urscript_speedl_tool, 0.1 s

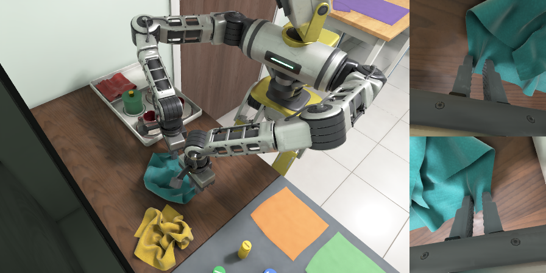R -70 737 545, 0 100 -1, -41 1 91, 14. L 9 737 420, 0 100 0, -62 0 78, 16. Base. Camera 750, 4 76 65, 100 -5 0

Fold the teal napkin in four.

speedl(in_tool([0.000, 0.000, 0.000, 0.00, 0.00, 0.00]), a=5) # right
rq_move(233) # right
speedl(in_tool([0.000, 0.000, 0.000, 0.00, 0.00, 0.00]), a=5) # left
rq_move(233) # left
set_base([0.000, 0.000, 0.00])
